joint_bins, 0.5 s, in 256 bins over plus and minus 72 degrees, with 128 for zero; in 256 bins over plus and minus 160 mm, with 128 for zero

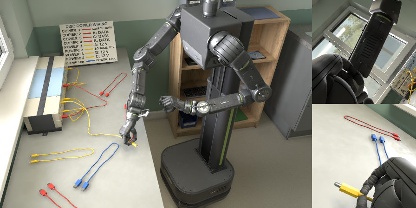R joints 55 -6 -85 59 32 -43 66, 525 200 840, -10 32 -94, 95 32 1, 0, tips 15 31 90, 16 43 91, 5 37 53, -8 35 48, -18 35 43. L joints -44 8 -6 128 -54 23 42, 337 107 933, 82 -27 -50, -37 40 -84, 13, tips 14 -22 91, 14 -57 91, 5 -37 62, -9 -34 56, -18 -33 50. Torso joints 785. Base. Camera 775 1074 1783, -31 -72 -62, -92 39 1

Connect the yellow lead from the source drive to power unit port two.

126 154 132 157 108 106 161 0 128 128 128 128 128 128 128 128 128 128 128 128 128 128 128 128 128 128 128 128 128 128 42 128 128 128 128 128 128 128 128 128 128 128 128 128 128 128 128 128 128 128
